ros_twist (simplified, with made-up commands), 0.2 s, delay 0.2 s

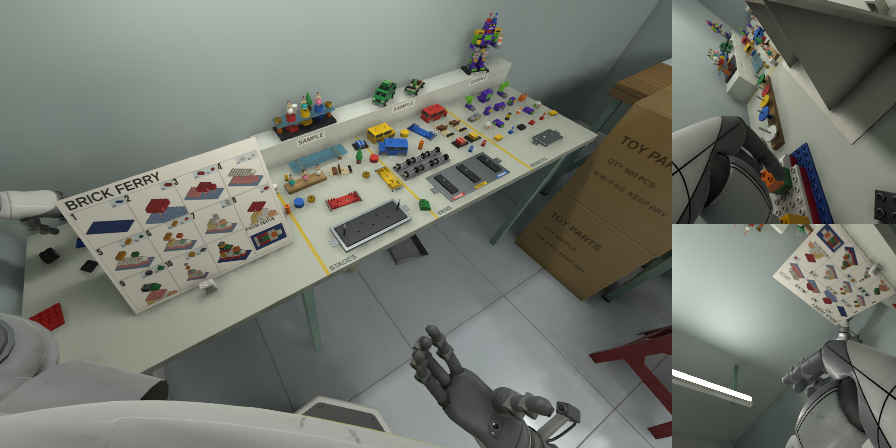R 227 -138 333, 12 28 95, 43 85 -31, 104, tips 9 -10 133, 25 112 135, 7 113 135, -11 113 131. L 438 754 110, 20 20 -96, -68 73 1, 37, tips 13 -14 134, 16 -87 136, 6 -47 80, -11 -43 71. Base. Camera 123 9 701, 60 12 -79, 19 -98 0

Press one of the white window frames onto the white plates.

right_twist: {linear: {x: 0.002, y: 0.026, z: 0.003}, angular: {x: -0.02, y: 0.00, z: 0.00}}
right_gripper: {position: 0.104}
right_thumb: {thumb_x: 0.000, thumb_y: 0.000, thumb_z: 0.000}
right_index: {index_x: 0.000, index_y: 0.000, index_z: 0.000}
right_middle: {middle_x: 0.000, middle_y: 0.000, middle_z: 0.000}
right_ring: {ring_x: 0.000, ring_y: 0.000, ring_z: 0.000}
left_twist: {linear: {x: 0.003, y: 0.019, z: -0.018}, angular: {x: -0.01, y: 0.00, z: 0.00}}
left_gripper: {position: 0.037}
left_thumb: {thumb_x: 0.000, thumb_y: 0.000, thumb_z: 0.000}
left_index: {index_x: 0.000, index_y: 0.000, index_z: 0.000}
left_middle: {middle_x: 0.000, middle_y: 0.000, middle_z: 0.000}
left_ring: {ring_x: 0.000, ring_y: 0.000, ring_z: 0.000}
cmd_vel: {linear: {x: 0.026, y: 0.216}, angular: {z: -0.24}}
